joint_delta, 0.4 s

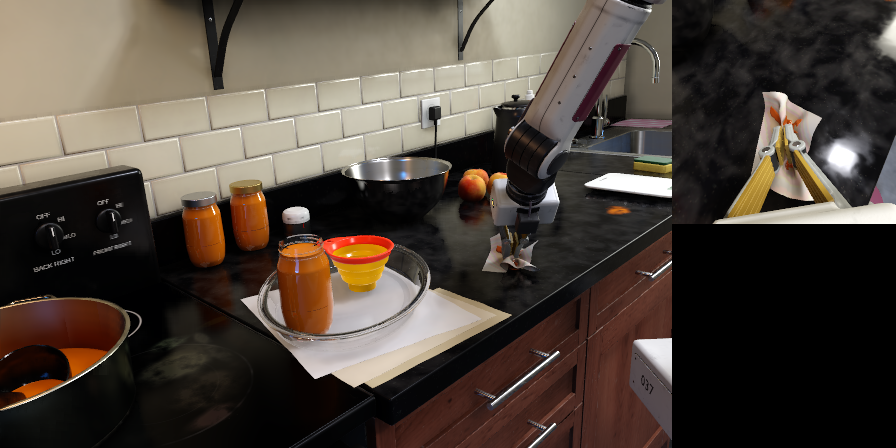R joints 40 13 139 -83 28 -52, 259 -367 21, -2 -60 -80, -100 3 0, 2. Camera 509 653 409, 7 -95 -30, -100 -5 -7

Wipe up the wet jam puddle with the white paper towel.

R505504497500497495503
